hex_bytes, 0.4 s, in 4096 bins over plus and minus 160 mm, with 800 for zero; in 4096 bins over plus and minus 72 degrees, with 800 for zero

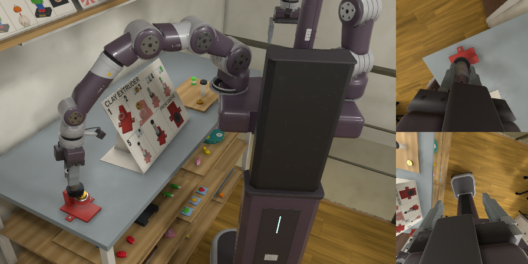R 347 518 1375, 0 100 0, 100 0 -5, 94. L -354 755 824, -15 99 -8, -50 0 87, 32. Base. Camera 909, 2 57 82, 100 -3 0

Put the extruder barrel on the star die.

8008008008008008000007337E18937FE811800C1F800800800
